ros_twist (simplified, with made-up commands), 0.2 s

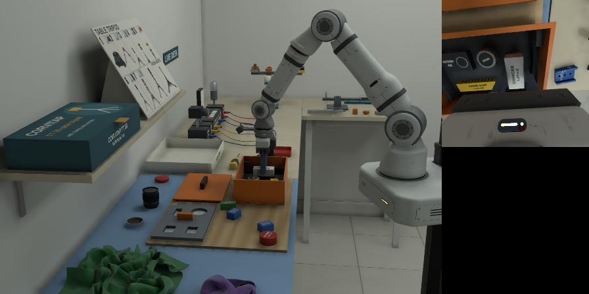R 449 -291 70, 0 1 -100, -32 -95 0, 35. Base. Camera 923 1564 743, -16 -94 -29, -98 17 -2

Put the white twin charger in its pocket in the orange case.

twist: {linear: {x: -0.001, y: 0.000, z: -0.003}, angular: {x: 0.00, y: 0.00, z: 0.00}}
gripper: {position: 0.000}
cmd_vel: {linear: {x: 0.000, y: 0.000}, angular: {z: 0.00}}
